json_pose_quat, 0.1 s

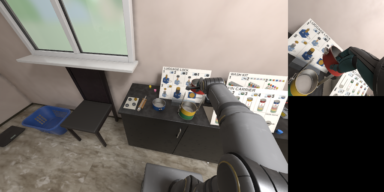R 532 -66 296, 34 -8 -94, 90 -25 35, 0, tips 14 34 105, 17 47 105, 4 44 104. Base. Head 10 42. Camera 22 173 654, 74 13 -66, 17 -98 0
{"arm": {"position": [0.532, -0.066, 0.296], "rotation": [0.138, 0.783, 0.596, 0.111], "gripper": 0.000, "thumb": [0.014, 0.034, 0.105], "index": [0.017, 0.047, 0.105], "middle": [0.004, 0.044, 0.104]}, "base": [0.000, 0.000, 0.000], "head": [0.174, 0.726]}

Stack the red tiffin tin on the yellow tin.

{"arm": {"position": [0.532, -0.055, 0.291], "rotation": [0.150, 0.824, 0.537, 0.099], "thumb": [0.015, 0.049, 0.099], "index": [0.017, 0.041, 0.103], "middle": [0.004, 0.037, 0.100]}, "head": [0.173, 0.726]}
